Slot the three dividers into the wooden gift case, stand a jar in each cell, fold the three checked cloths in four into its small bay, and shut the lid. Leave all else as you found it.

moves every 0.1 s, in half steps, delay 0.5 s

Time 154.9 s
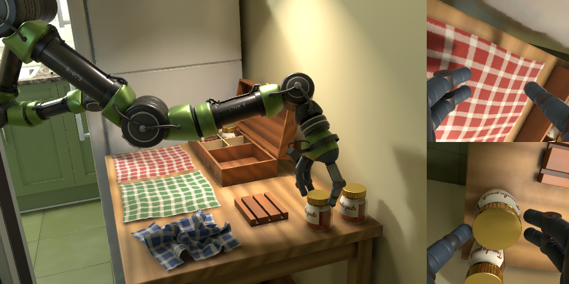C519 R552608468500600500448500585056t500463645i512536646m488536646e457562482 L433611605534591523575459552059t500539645i512463647m488463647e315577595

Ri500501500m500495500
Rt500512497i500492498m500493498
Rt500525493i500482495m500485495
Rt500533488i500475492m500477492
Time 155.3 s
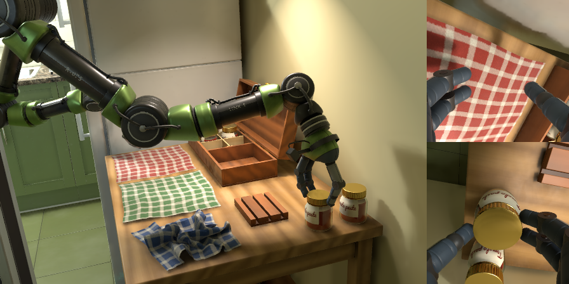C519 R552608468500600500448500585048t500465646i512531647m488530647e457562482 L433611605534591523575459552059t500539645i512463647m488463647e315577595

Rt500530489i500476493
Rt500530489i500475492m500476492
Rt500529490
hold
hold
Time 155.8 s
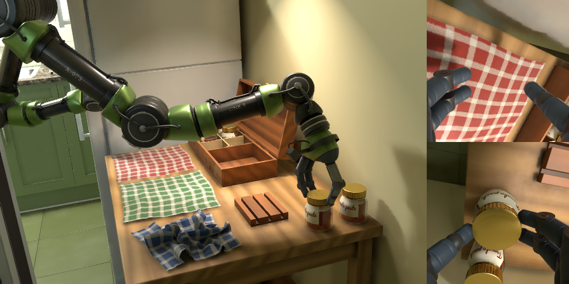C519 R552608468500600500448500585045t500467645i512530646m488528646e457562482 L433611605534591523575459552059t500539645i512463647m488463647e315577595

R497490500
R497484500
R499472501
R499460501
R497448503
R496438504
R492434511
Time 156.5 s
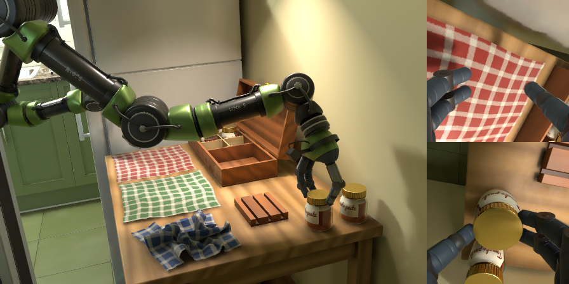C519 R552608468500600500448500585043t500469644i512530646m488528646e456562482 L433611605534591523575459552059t500539645i512463647m488463647e315577595

R488432521
R478440537500496500500
R471448553500492500500
R461464571500486500500
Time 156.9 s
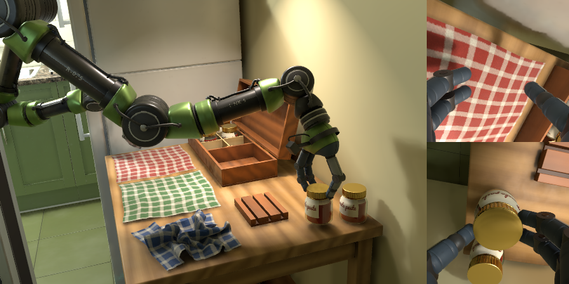C519 R552603468500600500448500585043t500469644i512530646m488528646e457561482 L433611605534591523575459552059t500539645i512463647m488463647e315577595

R454474584499480501500
R447486594500474503500
R446492598501472501500
R443496601501470501500
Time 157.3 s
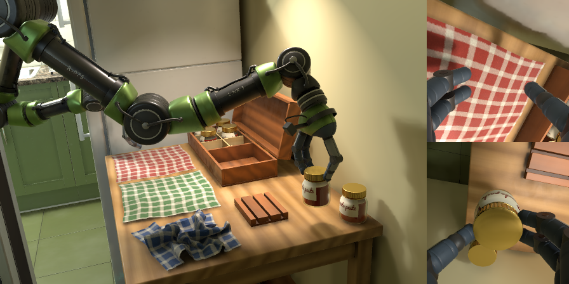C519 R550592472501600500447501585043t500469644i512530646m488528646e457561485 L433611605534591523575459552059t500539645i512463647m488463647e315577595

R445498602500470500500
R443496604500468500500
R443498604500468500500
R445498602500468500500
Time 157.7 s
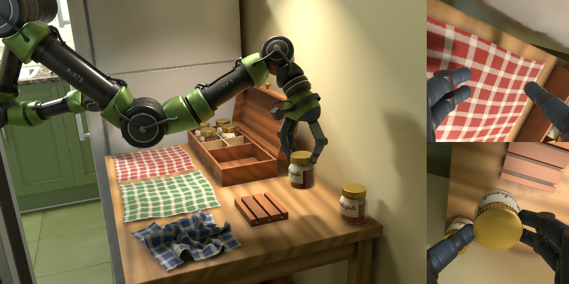C519 R544588484500600499439501579043t500469644i512530646m488528646e453564489 L433611605534591523575459552059t500539645i512463647m488463647e315577595

R445498602500468500500
R445498602501468501500
R445496602501468501500
R443496601501468501500
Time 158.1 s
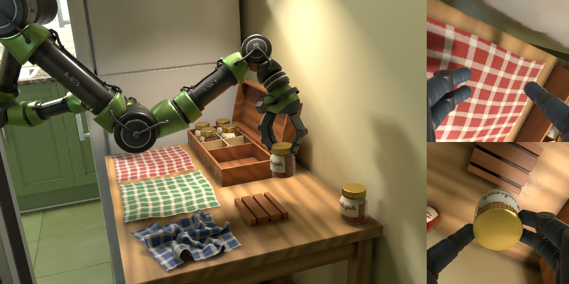C519 R535588500500600499426501568043t500469644i512530646m488528646e446569495 L433611605534591523575459552059t500539645i512463647m488463647e315577595

R443498601500468500500
R443498601500470500500
R445498602500470500500
R445498602501470501500
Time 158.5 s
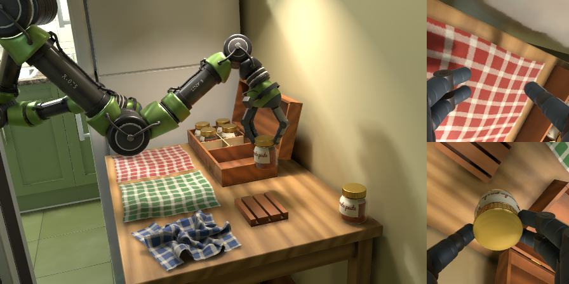C519 R527588517501600499415501553043t500469644i512530646m488528646e440573500 L433611605534591523575459552059t500539645i512463647m488463647e315577595

R445496602501468501500
R443496601501468501500
R443496601500468500500
R445498600500470500500
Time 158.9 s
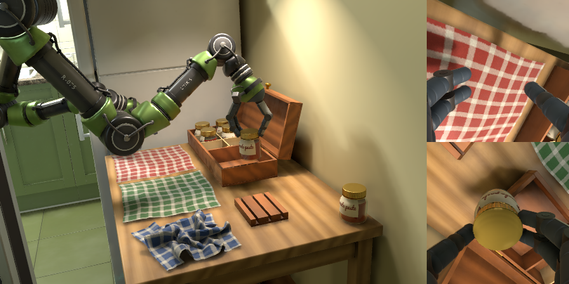C519 R517588536500600499406501535043t500469644i512530646m488528646e434575507 L433611605534591523575459552059t500539645i512463647m488463647e315577595

R447498597501472499500
R453500588503476500500
R457504578501480501500
R464506565500486500500
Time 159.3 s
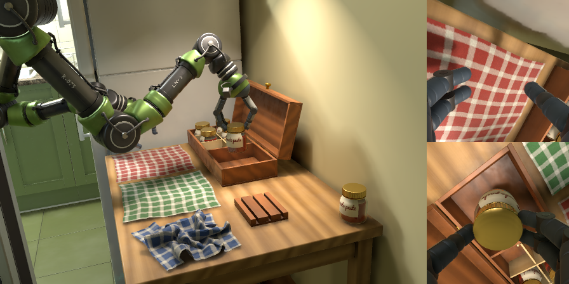C519 R509588551500600499402500520043t500469644i512530646m488528646e431575511 L433611605534591523575459552059t500539645i512463647m488463647e315577595

R468510556
R474510544
R478510534
R483506523
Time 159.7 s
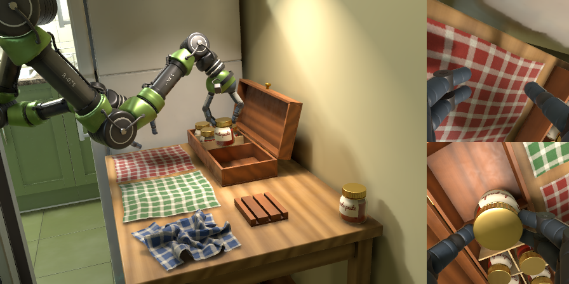C519 R501588568500600499400500504043t500469644i512530646m488528646e427574517 L433611605534591523575459552059t500539645i512463647m488463647e315577595

R489504514
R493500507
hold
hold
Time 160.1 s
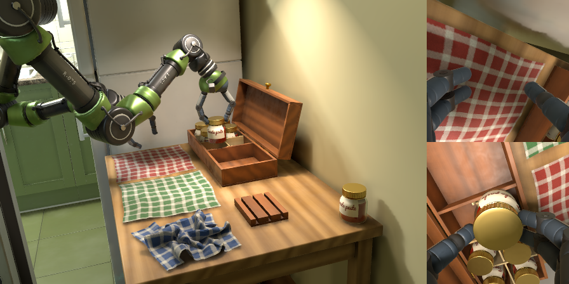C519 R495590578500600499400500498043t500469644i512530646m488528646e425573521 L433611605534591523575459552059t500539645i512463647m488463647e315577595

hold
hold
Rt500528491i500474492m500475491
R500498497
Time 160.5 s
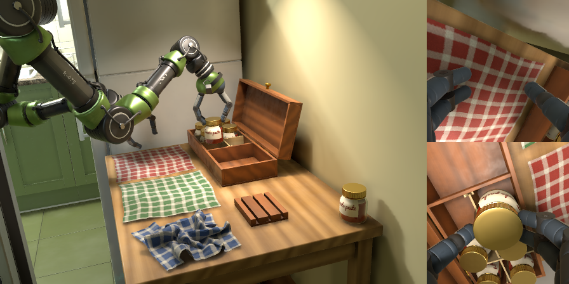C519 R493592582500600499400500498043t500469644i512530646m488528646e425573522 L433611605534591523575459552059t500539645i512463647m488463647e315577595

R500498494
hold
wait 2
R499496499
hold
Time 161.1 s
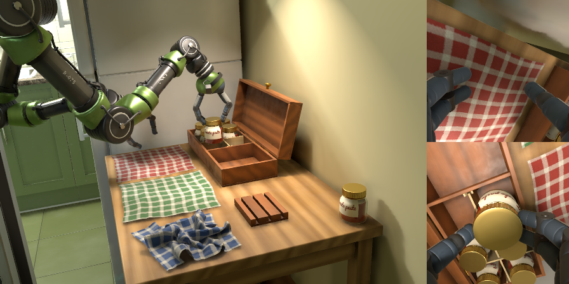C519 R493592582500600499400500498043t500468644i512529646m488528646e424573522 L433611605534591523575459552059t500539645i512463647m488463647e315577595

R499498499
R499504499
R499512499
R497524497
R497534497
R497540497
R500542497
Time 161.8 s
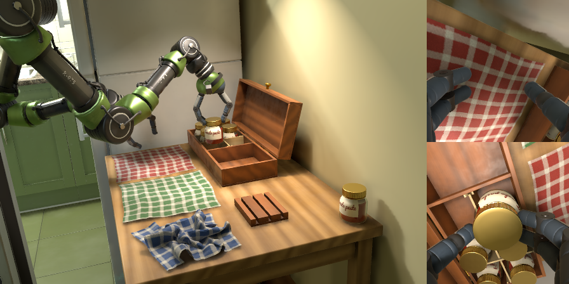C519 R493592581500600499400500498043t500468644i512529646m488528646e425573522 L433611605534591523575459552059t500539645i512463647m488463647e315577595

R500540497
R500538497
R497530497
R497522497
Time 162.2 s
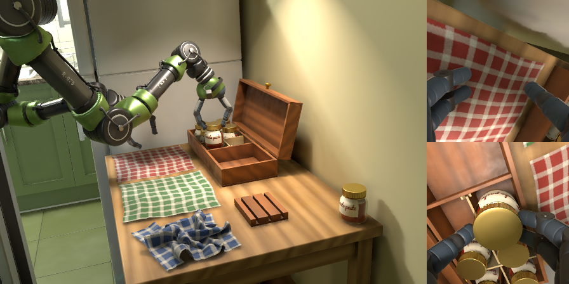C519 R493596581500600499400500498043t500468644i512529646m488528646e424574521 L433611605534591523575459552059t500539645i512463647m488463647e315577595

R499512499
R499506499
R499502499
hold
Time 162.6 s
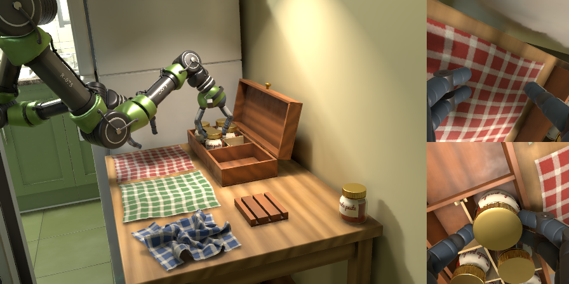C519 R493604581500600499400500498043t500468644i512529646m488528646e422575520 L433611605534591523575459552059t500539645i512463647m488463647e315577595

hold
R499502499t500515497i500487497m500487497
Rt500501500i500500501m500500501
Rt500499500i500502500m500502500
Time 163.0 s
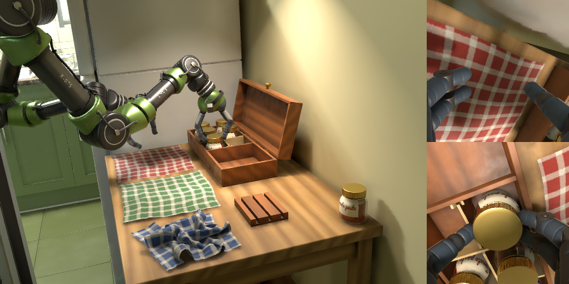C519 R493606581500600499400500498043t500468644i512529646m488528646e422576519 L433611605534591523575459552059t500539645i512463647m488463647e315577595

Rt500498500i500503500m500503500
Rt500498500i500504500m500504500
R497500497t500498500m500503500
Ri500502500 L499498499
hold
R500492497t500501500i500501500m500503500
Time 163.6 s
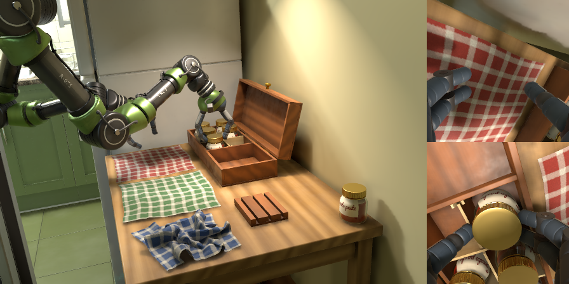C519 R493606582500600499400500498047t500466645i512531647m488529647e422576519 L432611605534591523575459552059t500539645i512463647m488463647e315577595

R500484497t500501500i500501500
R500472497
R499462499
R499456499
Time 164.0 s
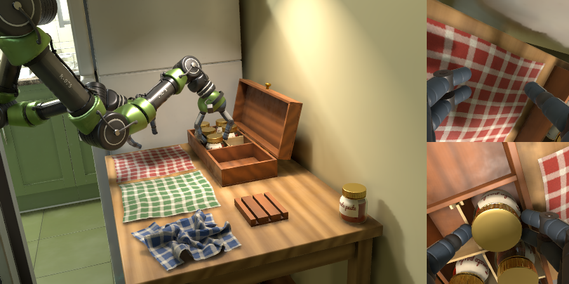C519 R493607581500600499400500498052t500464645i512534646m488532646e422576519 L433611605534591523575459552059t500539645i512463647m488463647e315577595

R499460499
R499470499t500499500i500501500
Rt500499501
Rm500501500
